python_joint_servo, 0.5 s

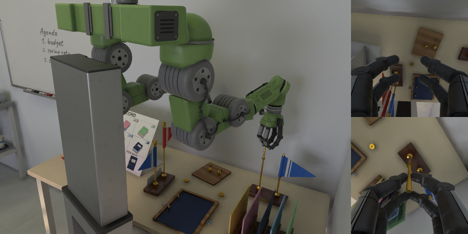R joints -2 13 72 16 45 -127 68, 596 -180 269, -1 0 -100, 94 -35 -1, 2, tips 18 -9 147, 18 9 147, -18 6 146, -18 -6 146. L joints 0 0 87 27 119 149 -130, 547 195 333, 0 0 -100, 35 -94 0, 34, tips 18 25 147, 18 -25 146, -18 -25 146, -18 25 146. Torso joints 834. Base. Camera -428 -737 815, 62 70 -36, 75 -66 2
right.servo_j([-0.034, 0.229, 1.259, 0.279, 0.785, -2.213, 1.180])
right.gripper.move(0.002)
right.move_thumb(0.018, -0.009, 0.147)
right.move_index(0.018, 0.009, 0.147)
right.move_middle(-0.018, 0.006, 0.146)
right.move_ring(-0.018, -0.006, 0.146)
left.servo_j([-0.005, -0.003, 1.519, 0.463, 2.075, 2.604, -2.271])
left.gripper.move(0.034)
left.move_thumb(0.018, 0.025, 0.147)
left.move_index(0.018, -0.025, 0.146)
left.move_middle(-0.018, -0.025, 0.146)
left.move_ring(-0.018, 0.025, 0.146)
torso.move(0.834)
base.move(0.000, 0.000, 0.000)

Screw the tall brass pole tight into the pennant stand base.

right.servo_j([-0.051, 0.161, 1.317, 0.291, 0.791, -2.213, 1.959])
right.gripper.move(0.000)
right.move_thumb(0.019, 0.000, 0.143)
right.move_index(0.018, -0.005, 0.141)
right.move_middle(-0.018, -0.004, 0.142)
right.move_ring(-0.018, 0.003, 0.142)
left.servo_j([-0.005, -0.008, 1.510, 0.473, 2.081, 2.597, -2.265])
left.gripper.move(0.035)
left.move_index(0.018, -0.025, 0.147)
left.move_middle(-0.018, -0.025, 0.147)
left.move_ring(-0.018, 0.025, 0.147)
torso.move(0.837)
